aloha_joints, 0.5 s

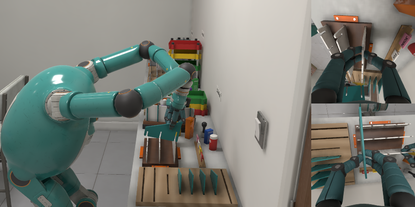R joints 121 68 -72 91 117 -102 -35, 498 -182 162, -21 10 -97, 1 100 9, 0, tips 0 -6 144, 12 9 146, -12 9 146. L joints 134 51 -101 91 -56 63 58, 516 8 75, -9 -28 -96, 100 -3 -8, 0, tips 0 8 144, 12 -7 146, -12 -7 146. Torso joints 371. Base. Camera 437 -1618 754, 0 94 -33, 100 1 2
[2.334, 0.882, -1.756, 1.595, -0.974, 1.097, 1.009, 0.00, 0.000, 0.008, 0.144, 0.012, -0.007, 0.146, -0.012, -0.007, 0.146, 2.114, 1.183, -1.255, 1.589, 2.036, -1.785, -0.614, 0.00, 0.000, -0.006, 0.144, 0.012, 0.009, 0.146, -0.012, 0.009, 0.146, 0.371, 0.000, 0.000, 0.000]

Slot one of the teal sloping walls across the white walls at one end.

[2.333, 0.880, -1.758, 1.595, -0.976, 1.096, 1.010, 0.00, 0.000, -0.014, 0.132, 0.012, 0.010, 0.137, -0.012, 0.010, 0.137, 2.100, 1.186, -1.273, 1.583, 2.041, -1.766, -0.628, 0.00, 0.000, 0.013, 0.133, 0.012, -0.009, 0.137, -0.012, -0.008, 0.137, 0.370, 0.000, 0.000, 0.000]
